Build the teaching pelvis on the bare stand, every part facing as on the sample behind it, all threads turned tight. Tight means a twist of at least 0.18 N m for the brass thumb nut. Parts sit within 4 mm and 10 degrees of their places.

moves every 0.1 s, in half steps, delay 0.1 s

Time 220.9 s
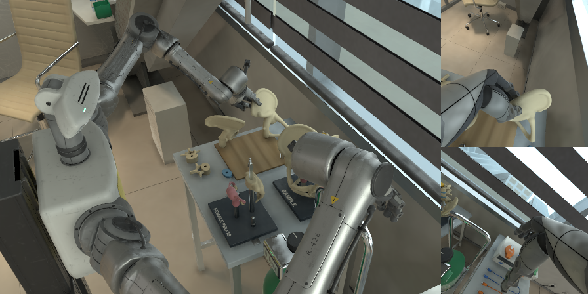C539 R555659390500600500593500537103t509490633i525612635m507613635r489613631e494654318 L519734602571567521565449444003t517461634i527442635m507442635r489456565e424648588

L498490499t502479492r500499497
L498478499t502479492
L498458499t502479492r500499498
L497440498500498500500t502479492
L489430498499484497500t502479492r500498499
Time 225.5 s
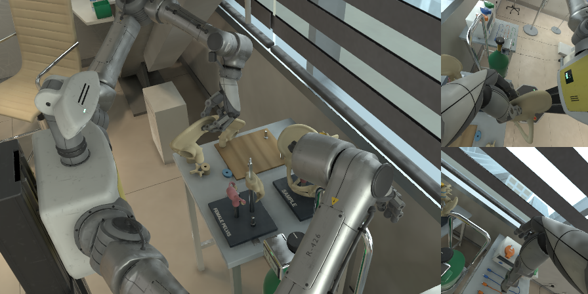C539 R555659390500600500593500537103t509490633i525612635m507613635r489613631e494655318 L479684497426566486442449563003t517461634i527442635m507442635r489453560e433620571

L557542398496474502500t502479492e582530468
L564550408497482501500t502479492e590542464
L574556419498486499500t502479492
L577564439t502479492
L578566456498496499500t502479492
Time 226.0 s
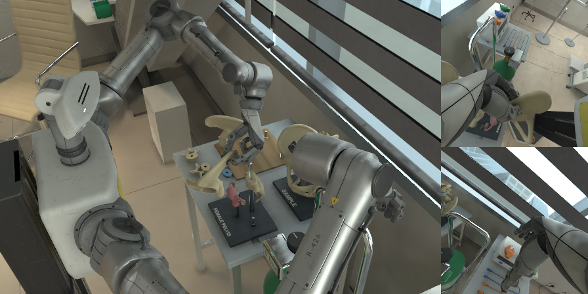C539 R555659389500600500593500537103t509490633i525612635m507613635r489613631e494654318 L497697475428565475435448555003t517461634i527442635m507442635r489453560e455629560

L571562478t502479492
L561556495t502479492
L548548511t502479492e535542480
L538542519t502479492e526536486
L532536524t502479492e520534492
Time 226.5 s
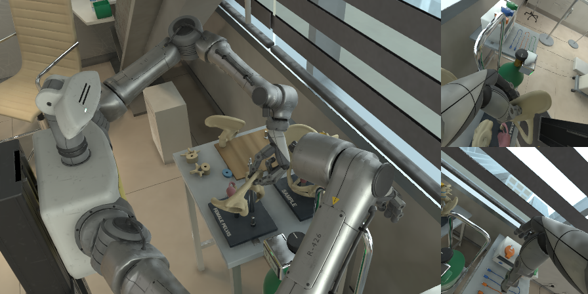C539 R555659390500600500593500537103t509490633i525612635m507613635r489613631e494654318 L512711473428565475434449555003t517461634i527442635m507442635r489453560e466640554

L529532529t502479492e514534497
L524528533t502479492e511534502
L518526534t502479492e508528503
L509522523t502479492i496512495
L500518510t502479492
